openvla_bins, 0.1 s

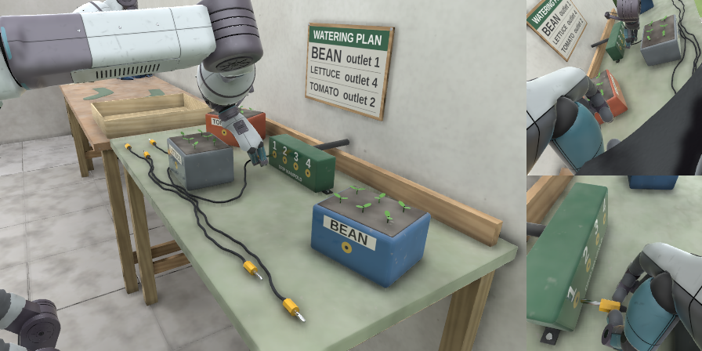R -14 -46 1225, 25 65 72, 40 60 -69, 4, tips 25 39 133, 27 72 135, 9 56 78. L -439 -442 1509, 0 91 41, -87 -20 46, 16, tips 25 -33 133, 25 -84 135, 8 -54 93. Base. Camera 1306, 0 -92 -40

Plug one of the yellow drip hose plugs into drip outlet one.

130 128 129 128 128 128 0 128 128 128 128 128 128 128 128 128 128 128 128 128 128 128 34 128 128 128 128 128 128 128 128 128 128 128 128
